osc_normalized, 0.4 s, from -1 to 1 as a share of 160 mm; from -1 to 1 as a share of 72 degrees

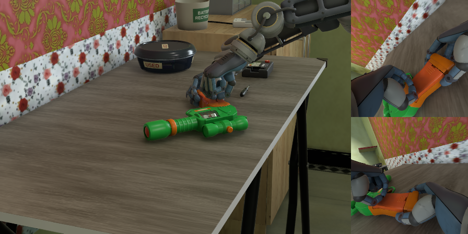R 861 -170 22, -26 85 -46, 96 30 0, 42, tips 12 13 104, 20 67 106, 5 68 105, -8 36 47. L 836 -110 38, 6 3 -100, -89 -45 -7, 0, tips 15 -31 89, 16 -44 90, 5 -37 55, -9 -34 50. Camera 664 1171 446, 19 -93 -33, -98 -20 -2

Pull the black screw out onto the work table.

[0.000, 0.000, 0.000, 0.000, 0.000, 0.000, 0.33, 0.000, 0.000, 0.000, 0.000, 0.000, 0.000, 0.000, 0.000, 0.000, 0.000, 0.000, 0.000, 0.007, -0.010, 0.066, 0.000, 0.000, 0.000, 0.99, -0.002, 0.006, 0.006, -0.008, -0.006, 0.006, 0.000, 0.002, 0.020, 0.000, -0.001, 0.009]
